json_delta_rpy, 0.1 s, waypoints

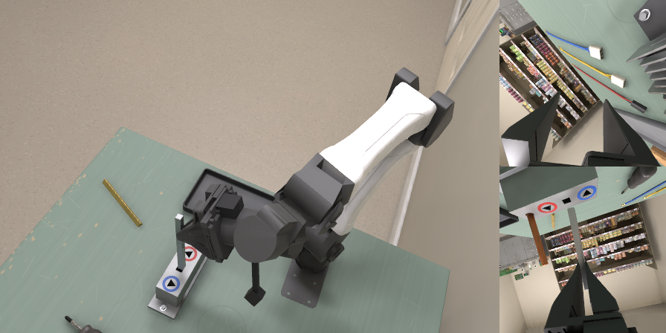R 271 -155 159, 92 -4 -38, 8 99 10, 9. L 285 322 115, 83 -26 -50, -12 78 -61, 75. Camera 132 216 845, 11 -62 -78, -93 -34 15

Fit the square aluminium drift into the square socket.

{"right": {"position": {"x": 0.1, "y": -0.9, "z": 0.6}, "rotation": {"roll": -0.9, "pitch": 0.0, "yaw": 0.4}, "grip": 0.00}, "left": {"position": {"x": 0.0, "y": -0.1, "z": 0.0}}}
